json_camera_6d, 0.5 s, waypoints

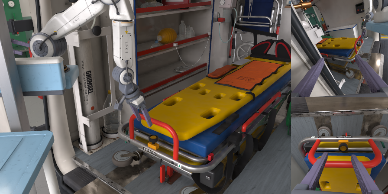R -5 101 1098, 32 76 57, -65 -26 71, 60. L -615 -244 1318, 97 24 1, -13 57 -81, 80. Camera 985, -2 -92 -39
{"right": {"position": [-0.005, 0.101, 1.098], "rotation": [-0.685, 0.601, -0.412, -0.655, -0.260, 0.710], "gripper": 0.060}, "left": {"position": [-0.615, -0.244, 1.318], "rotation": [0.196, -0.788, -0.584, -0.132, 0.569, -0.812], "gripper": 0.080}}

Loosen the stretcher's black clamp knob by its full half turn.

{"right": {"position": [0.020, 0.170, 1.164], "rotation": [-0.344, 0.817, -0.462, -0.902, -0.150, 0.405], "gripper": 0.060}, "left": {"position": [-0.615, -0.244, 1.318], "rotation": [0.196, -0.788, -0.584, -0.132, 0.569, -0.812], "gripper": 0.080}}
